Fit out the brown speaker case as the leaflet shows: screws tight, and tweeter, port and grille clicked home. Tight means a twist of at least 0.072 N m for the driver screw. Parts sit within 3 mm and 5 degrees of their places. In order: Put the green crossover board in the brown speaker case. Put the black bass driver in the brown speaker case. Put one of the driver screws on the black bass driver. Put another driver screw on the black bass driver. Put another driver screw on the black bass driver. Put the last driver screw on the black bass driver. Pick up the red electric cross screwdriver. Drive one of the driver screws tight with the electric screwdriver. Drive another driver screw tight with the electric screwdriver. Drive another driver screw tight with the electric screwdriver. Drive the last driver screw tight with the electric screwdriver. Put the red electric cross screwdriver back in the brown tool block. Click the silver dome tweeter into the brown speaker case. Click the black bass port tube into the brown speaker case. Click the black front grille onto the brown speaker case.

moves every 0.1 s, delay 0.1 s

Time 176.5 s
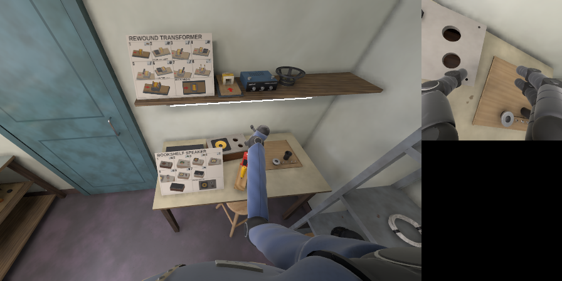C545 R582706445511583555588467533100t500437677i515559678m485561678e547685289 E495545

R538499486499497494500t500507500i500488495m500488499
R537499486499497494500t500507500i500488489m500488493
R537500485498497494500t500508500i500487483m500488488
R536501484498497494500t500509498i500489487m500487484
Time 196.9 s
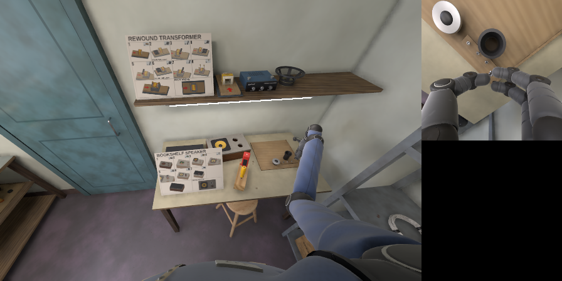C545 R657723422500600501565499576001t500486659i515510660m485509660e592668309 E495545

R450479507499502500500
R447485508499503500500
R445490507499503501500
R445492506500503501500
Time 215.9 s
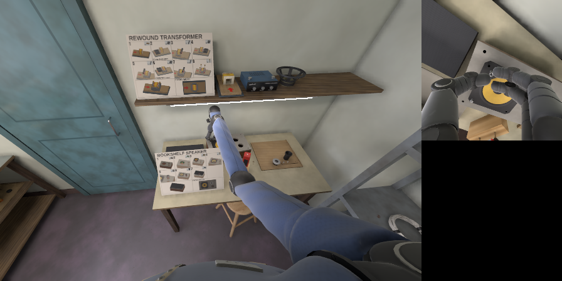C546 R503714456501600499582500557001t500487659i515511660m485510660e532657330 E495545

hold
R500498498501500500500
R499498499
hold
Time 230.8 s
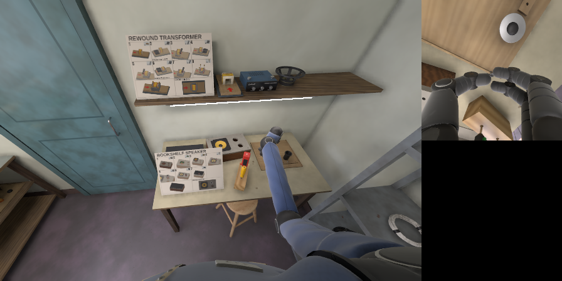C545 R595724416501600500550500413000t500487659i515511660m485509660e580680293 E495545

R451484513500493501500
R451486516500493501500
R451487517500493501500
R450488515500493500500
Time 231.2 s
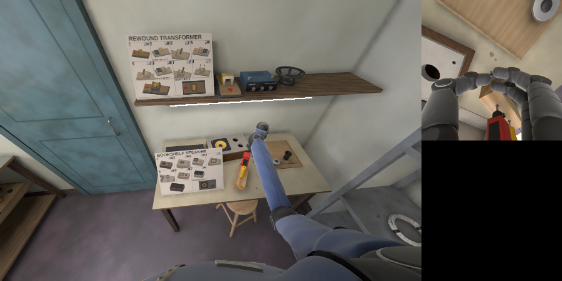C545 R574718422500600500559500419000t500487659i515511660m485509660e575679299 E495545

R451488514500494500500
R451490514500494501500
R450491514500494501500
R451493513501495500500
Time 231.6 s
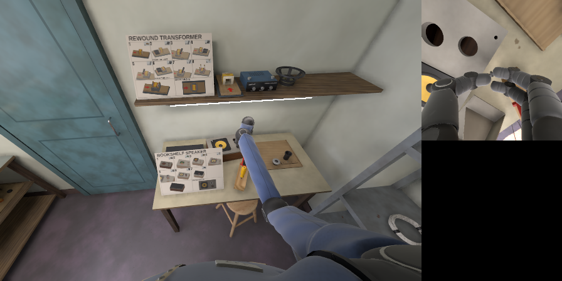C545 R552714429500600500566499425000t500487659i515511660m485509660e566675307 E495545

R458496511501497500500
R467500509501498501500
R480504505
R490507501
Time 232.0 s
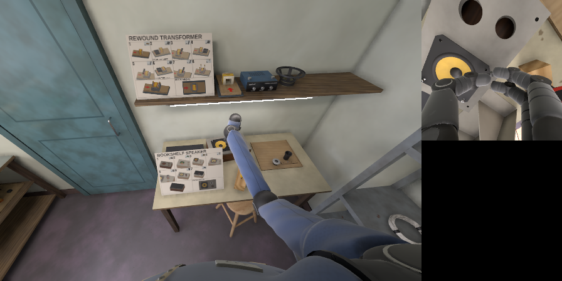C546 R534714434500600500570500429000t500487659i515511660m485509660e557672313 E495545

R496504499
hold
hold
hold
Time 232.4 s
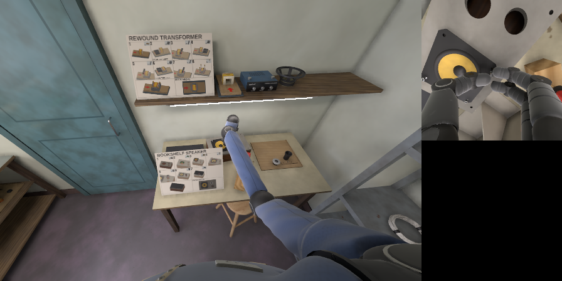C546 R532716435500600500571500429000t500487659i515511660m485509660e554673313 E495545

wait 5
R500499500
R502500501
R504501502
R503501501
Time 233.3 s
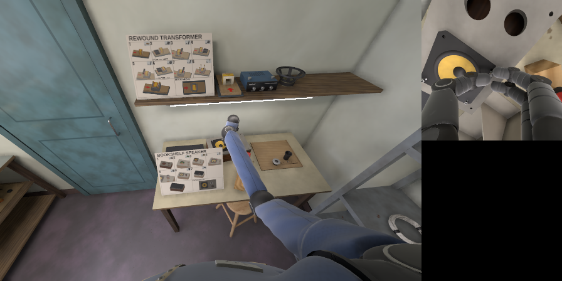C546 R533716436500600500571500429000t500487659i515511660m485509660e554673313 E495545

R501501500
R499501499
R499501498
R499501498
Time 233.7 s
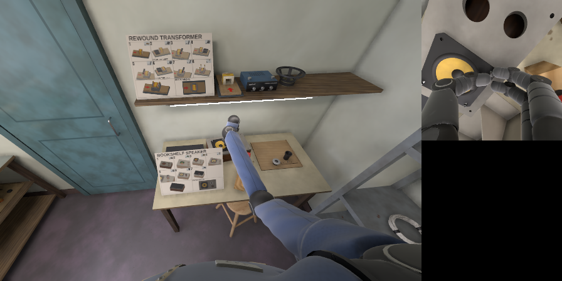C546 R533718436500600500571500429000t500487659i515511660m485509660e554672313 E495545

R498501498
R498501498
R499501499
R500501500
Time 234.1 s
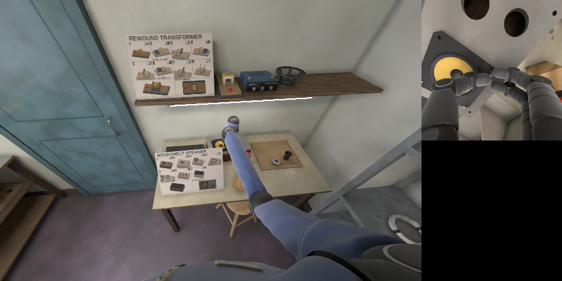C546 R533719435500600500571500429000t500487659i515511660m485509660e553673312 E495545

R499501500
R499501499
R499501499
R500498499
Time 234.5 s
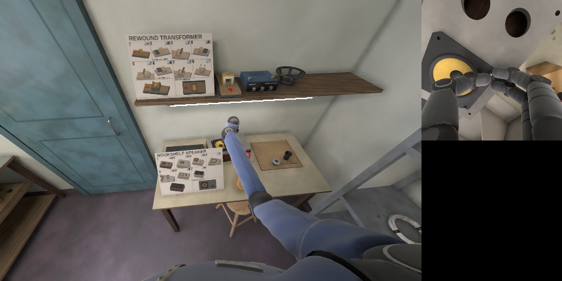C546 R533720436500600500571501429000t500487659i515510660m485509660e553673312 E495545

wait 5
Rt500501499
Rt500500499i500501500m500502500
Rt500497499i500504500m500505500
Rt500495500i500506500m500507500
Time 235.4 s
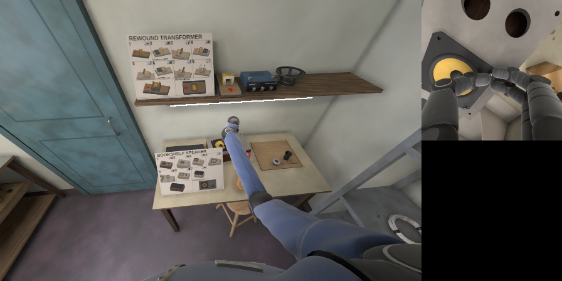C546 R533720436500600500571500429001t500486659i515510660m485510660e553673313 E495545

Ri500506500m500506500
Rt500497500
Rt500499500
hold
hold
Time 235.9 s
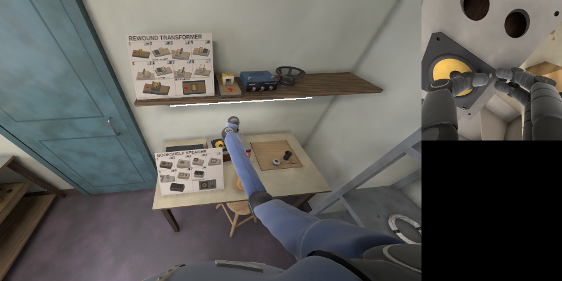C546 R533720436500600500571500429013t500481659i515517660m485516660e553673312 E495545

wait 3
R499496498
R499489498
R502481499
R512481500
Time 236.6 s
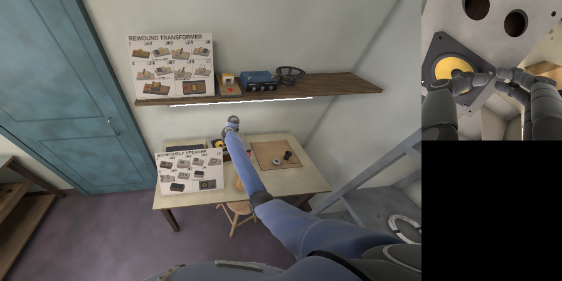C546 R533717436500600500571501429013t500481659i515517660m485516660e553673313 E495545

R523487499501500500500
R533491498507499500500
R540493497513499499500
R545496496516499498500
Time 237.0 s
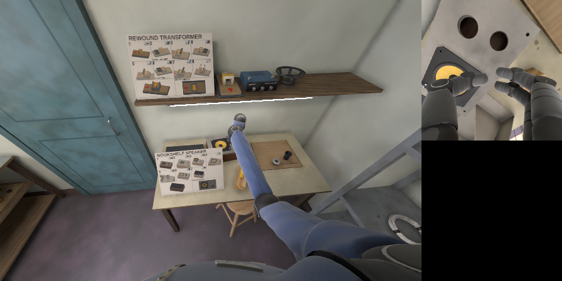C546 R545712436500600508571505430013t500481659i515517660m485516660e559674310 E495545

R547497497518498497500
R550498497518498496500
R553499497517499495500
R553501497514499494500
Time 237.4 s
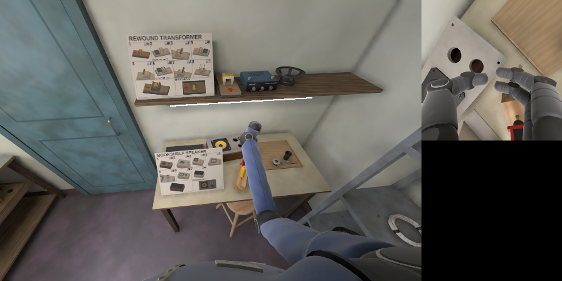C545 R566711436503595532574520435013t500481659i515517660m485516660e559683295 E495545

R554503497510499493500
R554505498506499492500
R554508497502499493500e510502496
R552512495500499494500
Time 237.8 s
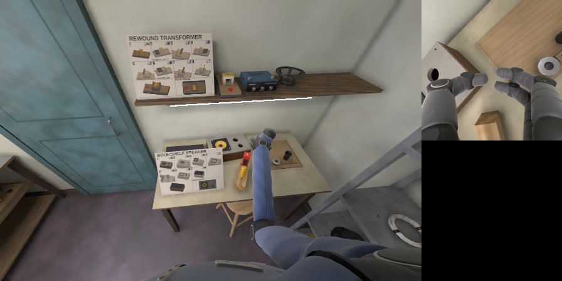C545 R591713435509590544577521440013t500481659i515517660m485516660e553686287 E495545

R548517491498499495500
R544521485495498496500
R542522479491498498500
R543519477487498500500
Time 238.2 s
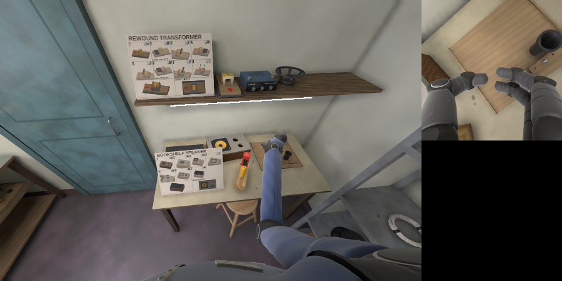C545 R611722430513591538580513441013t500481659i515517660m485516660e559686286 E495545

R545515477484498502500
R545512479484498504500
R543511481483498505500
R537512483484498506500
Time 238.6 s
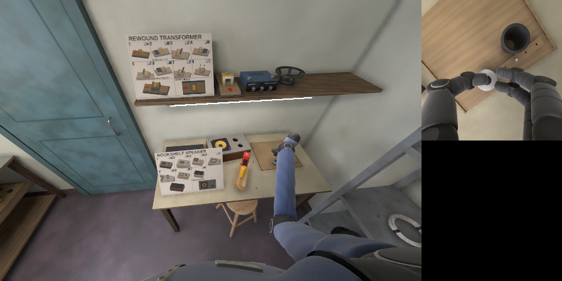C545 R631730420508598517581503442013t500481659i515517660m485516660e573683290 E495545

R532512486486499506500
R520513490491499504500
R511510495496499502500
R502505497
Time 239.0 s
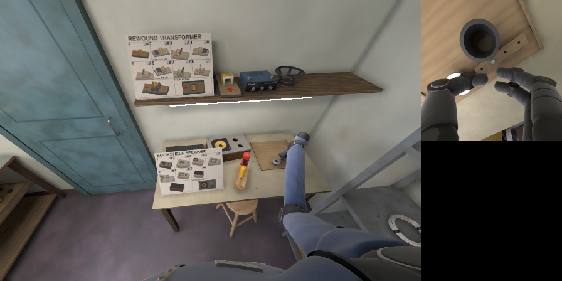C546 R642736414500600500583500444013t500481659i515517660m485516660e584677298 E495545

R500499499
hold
hold
hold
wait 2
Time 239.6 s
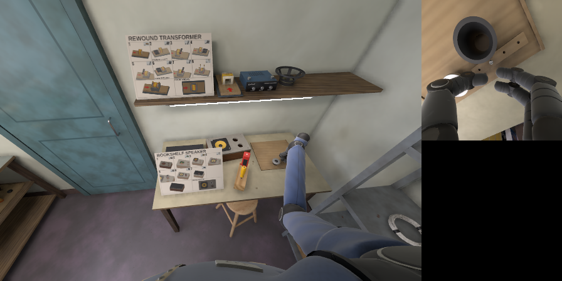C545 R643737414500600500583500444013t500481659i515517660m485516660e584676299 E495545

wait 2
R502499504
R505501509
R505502509
R503504505
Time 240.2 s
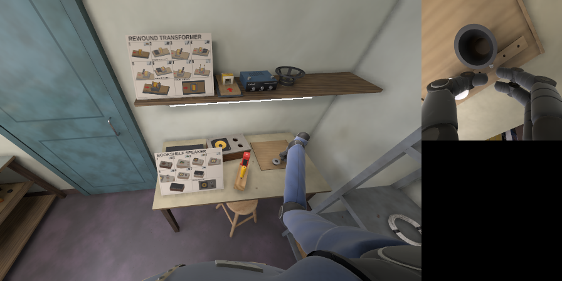C545 R644737417500600500582500443013t500481659i515517660m485516660e585675302 E495545

R502505503
R500506500
R499506499
R499505498
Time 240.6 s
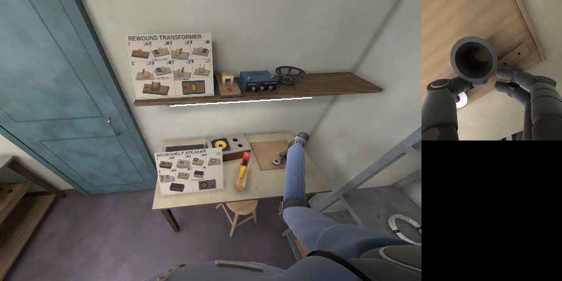C546 R645741418500600500582500443013t500481659i515517660m485516660e585674304 E495545

R499502499
R499501499
hold
hold
hold
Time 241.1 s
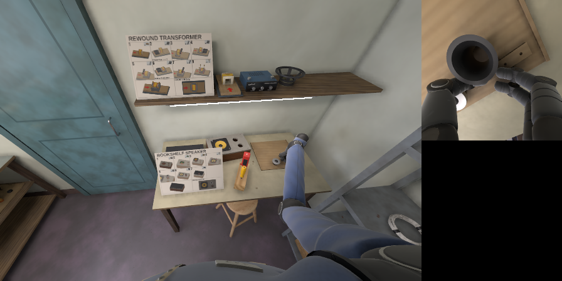C545 R645742419500600500582500443012t500482658i515517660m485516660e585674304 E495545

hold
Rt500500501i500500501
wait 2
R499499499t500505500i500495500m500495500
R499498499
Ri500495500
Rt500503500i500495500m500495500
Rt500503500m500495500
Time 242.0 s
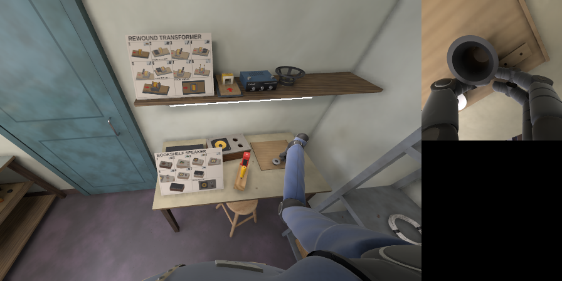C545 R645742418500600500582500443003t500486658i515512660m485512660e584674304 E495545

Rt500498500i500501500m500495500
Rt500499500i500500499m500501500
hold
Rt500502500i500498500m500501500
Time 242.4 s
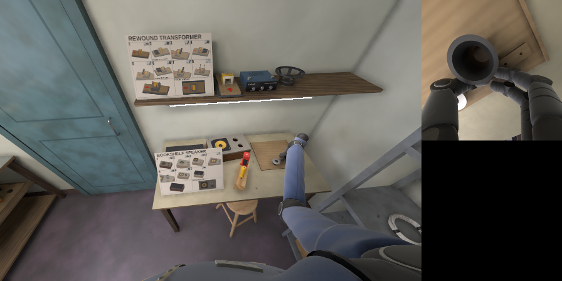C545 R645742418500600500583500444001t500486658i515512660m485508660e585674304 E495545

R500498499
R501498500
R501498501
R501498501
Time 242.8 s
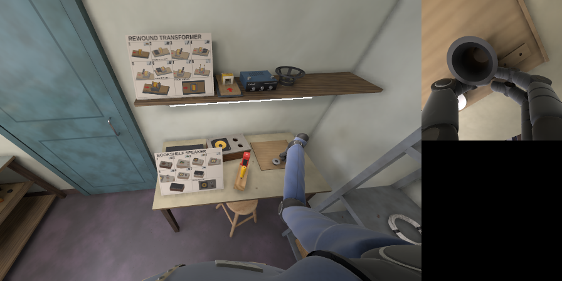C545 R646742419500600500583500444000t500487659i515511660m485509660e585674304 E495545

R502498501
hold
hold
hold
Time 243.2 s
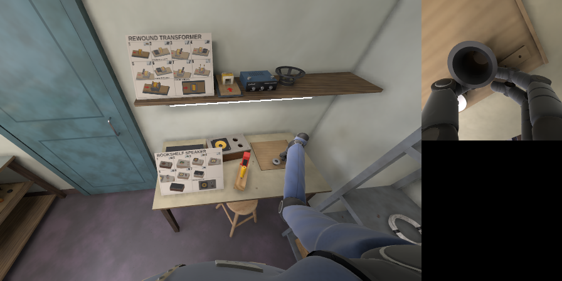C545 R646742419500600500583500444000t500487659i515511660m485509660e585673305 E495545

hold
Rt500501500
Rt500498500i500502500m500502500
Rt500497500i500503500m500503500
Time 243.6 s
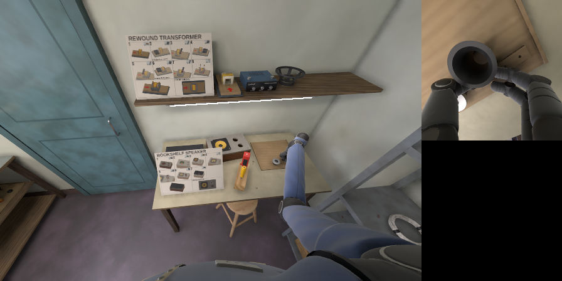C545 R646742419500600500583500444000t500487659i515510660m485509660e585673305 E495545

Rt500495500i500505500m500505500
Rt500495500i500505500m500507500
Rt500495500
hold
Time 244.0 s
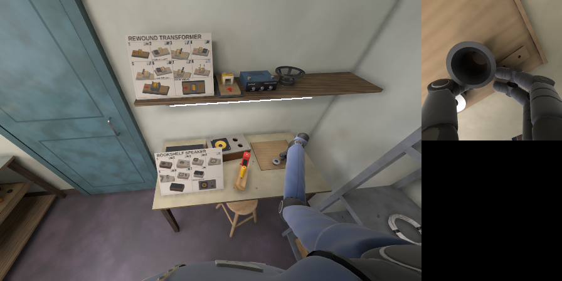C545 R646742419500600500583500444010t500482659i515515660m485514660e585673305 E495545

hold
Rt500501500
hold
Rt500502500
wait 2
R499496499
R499492499
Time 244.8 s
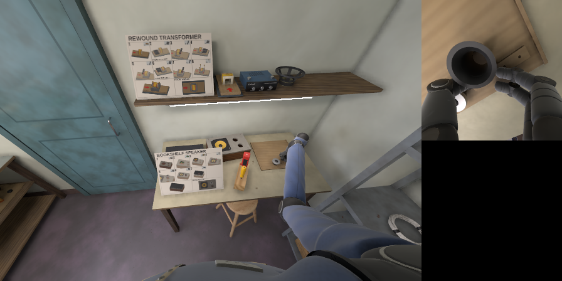C545 R646742419500600500583500444013t500482658i515517660m485517660e585673305 E495545

R499490499
R499489499
R499491499
hold
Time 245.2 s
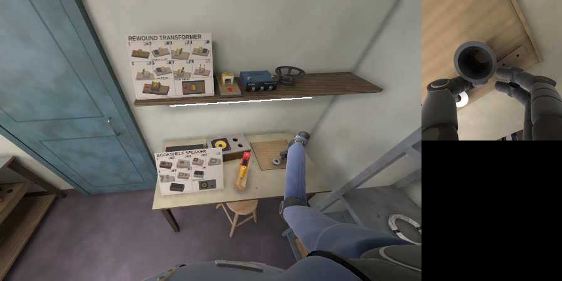C545 R646738419500600500583500444013t500482658i515517660m485517660e586673304 E495545

hold
R500498499
hold
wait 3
R495497493
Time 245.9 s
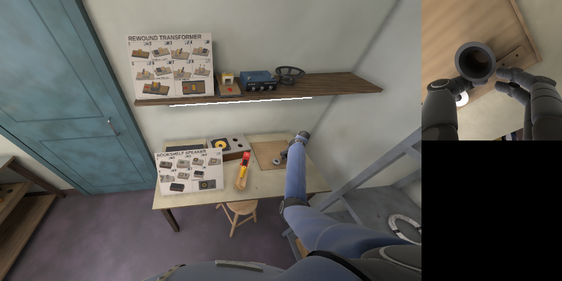C545 R646738419500600500583500444013t500482658i515517660m485517660e586673305 E495545

R492495488
R491495487501500500500
R492495490
R494498493
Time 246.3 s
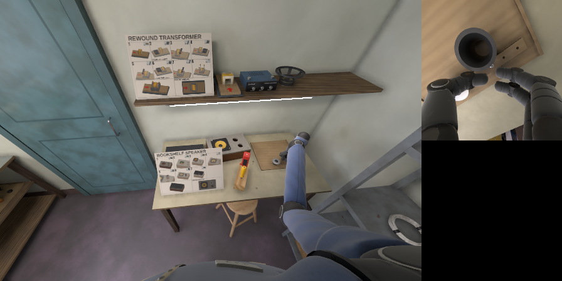C545 R644737416500600501583500443013t500482658i515517660m485517660e584676300 E495545

hold
hold
hold
hold
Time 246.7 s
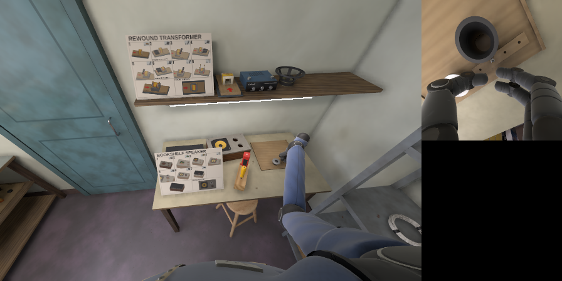C545 R643737415500600501582500443013t500482658i515517660m485517660e584677299 E495545

hold
hold
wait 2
R504499504
R507500509
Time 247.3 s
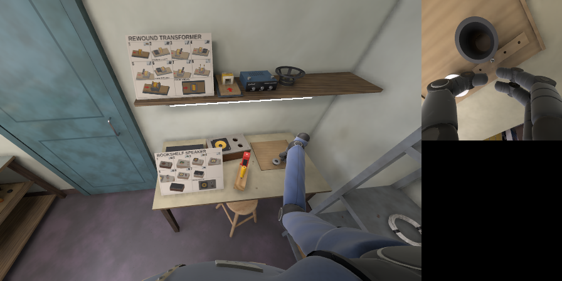C545 R643737415500600500583500444013t500482658i515517660m485517660e584677299 E495545

R508502511
R506504508499500500500
R503504504
R501506500
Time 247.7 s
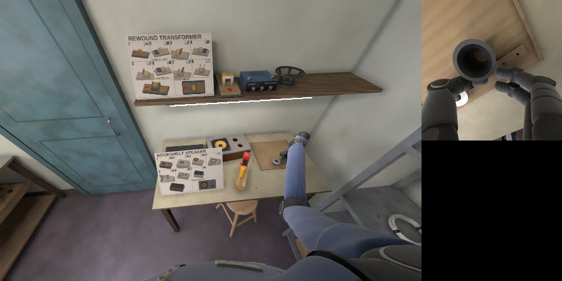C546 R646739419500600499583500444013t500482658i515517660m485517660e586673304 E495545

R499507498
R499505499
R499503499
hold
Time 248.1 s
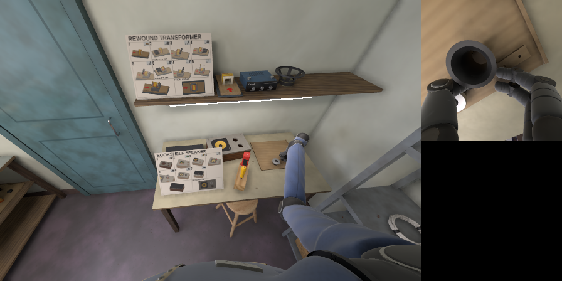C545 R646742419500600499583500444012t500482658i515516660m485517660e585673305 E495545

hold
hold
Rt500500501i500501501
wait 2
R499499499t500504501i500496501m500495500
R499498499
Rt500505500i500495500m500495500
Rt500504500i500495500m500495500
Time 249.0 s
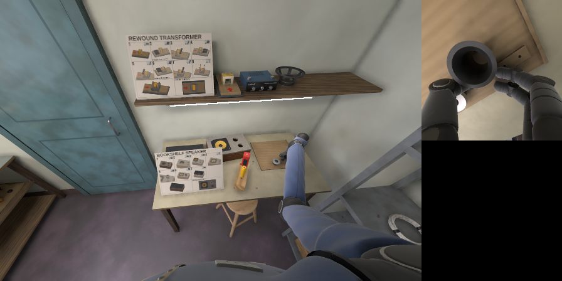C545 R646742419500600500583500444007t500485659i515514660m485514660e585673305 E495545

Rt500499500i500495500m500495500
Ri500495500m500495500
Rt500500499i500500499m500500499
hold
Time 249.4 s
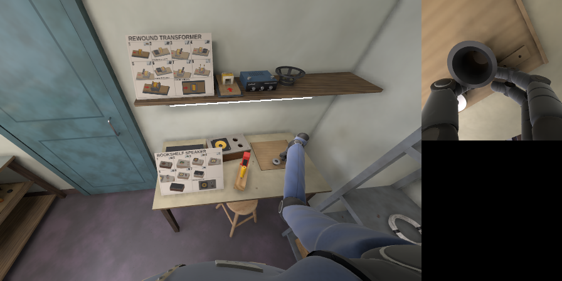C545 R646742419500600500583500444001t500485659i515510660m485508660e585673305 E495545

hold
Ri500501500
hold
hold
hold
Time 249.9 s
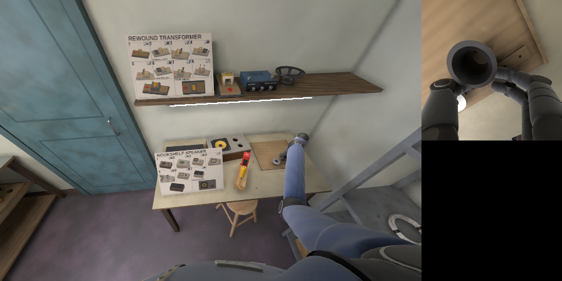C545 R646742419500600500583500444002t500486658i515511660m485510659e585673305 E495545

hold
R500498499
hold
hold
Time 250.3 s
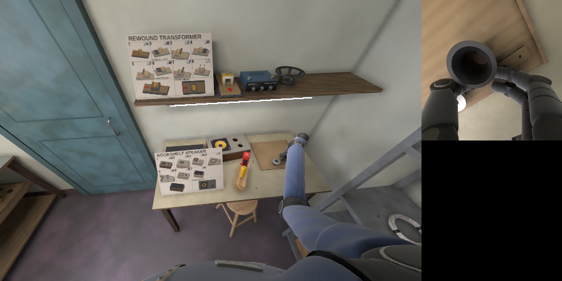C545 R646742419500600499583500444002t500486658i515511660m485510659e585673305 E495545

R499498498
R498498497
R497498497
R497498497
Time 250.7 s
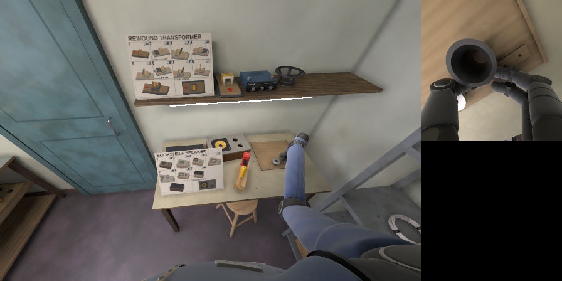C545 R646742419500600500583500444002t500486658i515511660m485510659e585673305 E495545

Ri500499500
hold
hold
hold
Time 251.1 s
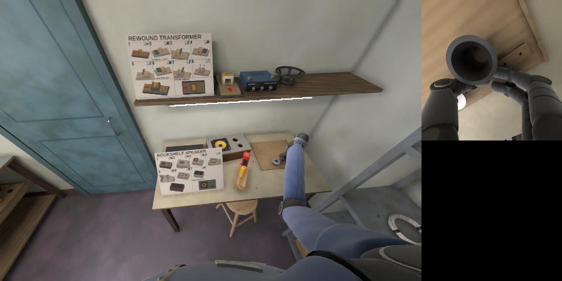C545 R645742418500600500583500444002t500486658i515511660m485510659e585674304 E495545

Ri500501500
Rt500498500i500502500m500502500
Rt500497500i500504500m500503500
Rt500495500i500504500m500505500
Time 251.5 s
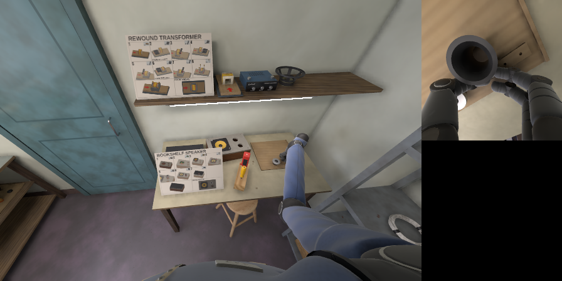C545 R645742418500600500583500444003t500485658i515512660m485510659e585673304 E495545

Rt500497500
Ri500502500m500502500
hold
hold
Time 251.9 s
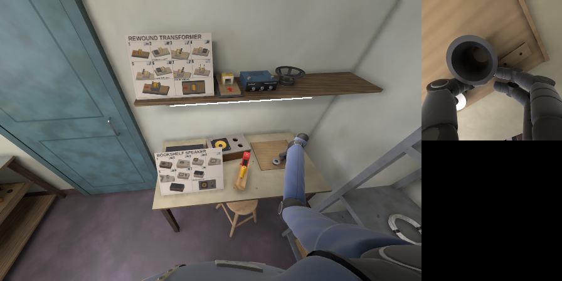C545 R645742418500600499583500444010t500482658i515515660m485514659e585673304 E495545

hold
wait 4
Rt500506501i500496501m500496501
hold
Ri500495500
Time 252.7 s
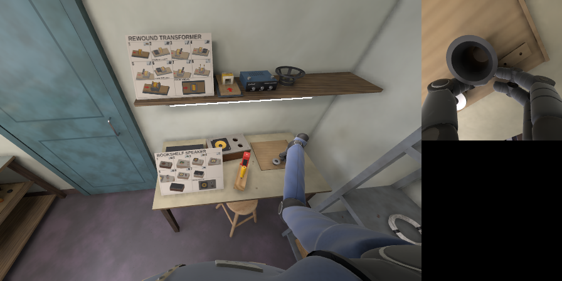C545 R645742418500600500583500444007t500484659i515514660m485513660e585673304 E495545

Rt500504500i500495500m500495500
Rt500499500i500499500m500499500
Rt500500499
Ri500500499
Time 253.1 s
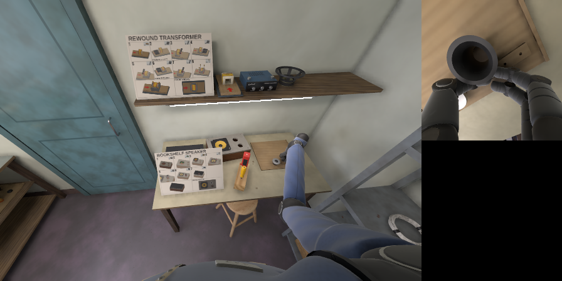C545 R645742418500600500583500444000t500487659i515511661m485509660e585673304 E495545

hold
hold
hold
hold
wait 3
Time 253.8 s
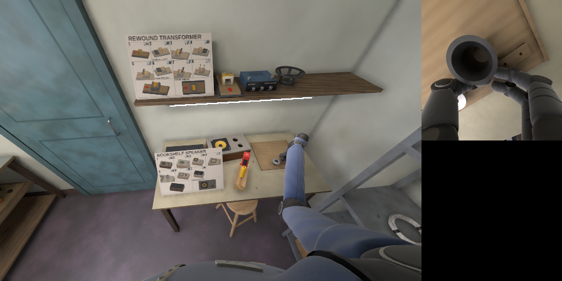C545 R645742418500600500583500444001t500487658i515511660m485510660e585673304 E495545

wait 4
R499496498
R499493498
R499491499
R499491499i500499500
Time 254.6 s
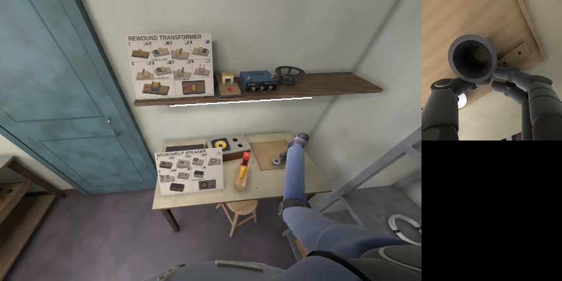C545 R645741418500600500583500444001t500487658i515512660m485510660e585674304 E495545

hold
R500496499
hold
hold
